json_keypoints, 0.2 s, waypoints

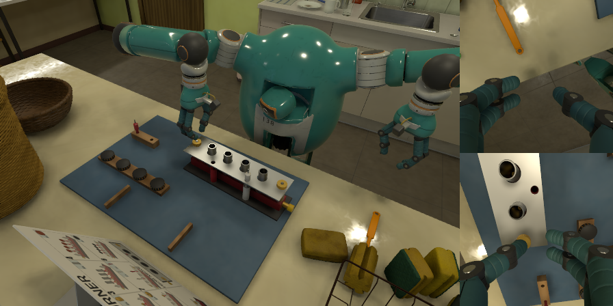R 381 -212 180, 2 -1 -100, 93 -36 2, 21, tips 0 -19 145, 12 19 146, -12 19 146. L 318 313 190, -1 -1 -100, -64 -77 1, 37, tips 0 28 146, 12 -27 147, -12 -26 146. Base. Camera 970 66 683, -71 -21 -67, -31 95 2
{"right": {"points": [378.7, -210.8, 299.7, 361.6, -204.2, 179.4, 400.0, -218.8, 180.1], "thumb": [0.0, -19.2, 145.3], "index": [11.5, 18.8, 146.4], "middle": [-11.5, 19.1, 146.5]}, "left": {"points": [319.5, 313.4, 309.9, 299.5, 290.7, 190.2, 336.2, 334.9, 189.5], "thumb": [0.0, 27.9, 145.8], "index": [11.5, -27.0, 146.8], "middle": [-11.5, -26.4, 146.5]}, "base": [0.0, 0.0, 0.000]}

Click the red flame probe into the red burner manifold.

{"right": {"points": [364.7, -259.5, 299.7, 345.9, -252.9, 179.6, 384.5, -268.0, 179.9], "thumb": [0.0, -19.4, 145.4], "index": [11.5, 19.4, 146.5], "middle": [-11.5, 19.7, 146.5]}, "left": {"points": [319.5, 313.2, 309.8, 299.5, 290.7, 190.1, 336.1, 334.7, 189.4], "thumb": [0.0, 27.8, 145.9], "index": [11.5, -27.4, 146.0], "middle": [-11.5, -26.1, 146.2]}, "base": [0.0, 0.2, 0.000]}
